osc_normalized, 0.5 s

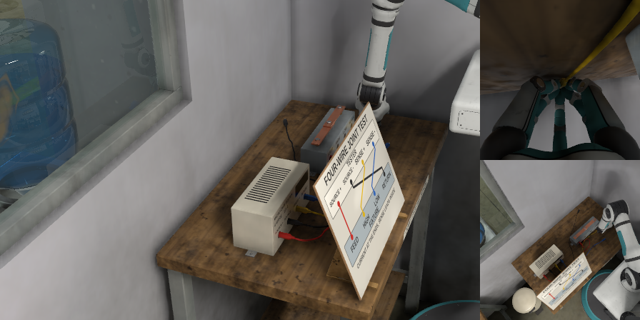R 485 -377 20, 15 -72 -68, 54 -52 66, 4, tips 0 -11 146, 16 4 147, 5 7 144, -6 8 145, -8 -3 145. Base. Camera -12 1611 1069, 38 -77 -51, -91 -42 -5

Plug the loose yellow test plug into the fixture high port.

[0.000, 0.002, 0.190, 0.000, 0.000, 0.000, 1.00, 0.000, -0.077, 0.046, 0.106, -0.041, 0.074, 0.063, 0.083, 0.064, -0.062, 0.085, 0.064, -0.097, -0.034, 0.065, 0.000, 0.000, 0.000]
